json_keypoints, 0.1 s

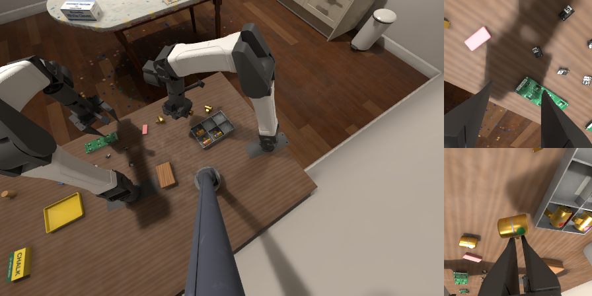R 292 -1 71, -19 23 -95, -76 -65 0, 11. L 321 298 92, -3 -2 -100, -53 85 0, 75. Camera -108 -20 619, 34 -13 -93, -35 -94 0
{"right": {"points": [314.7, -28.6, 185.4, 303.9, 9.0, 70.8, 280.1, -11.1, 70.7]}, "left": {"points": [324.6, 300.6, 212.4, 296.0, 338.6, 92.5, 346.2, 257.9, 92.5]}}

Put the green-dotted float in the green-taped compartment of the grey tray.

{"right": {"points": [297.6, -74.6, 184.6, 290.6, -37.0, 70.0, 266.8, -51.7, 70.1]}, "left": {"points": [324.4, 300.5, 212.6, 296.0, 338.6, 92.6, 346.1, 257.8, 92.7]}}
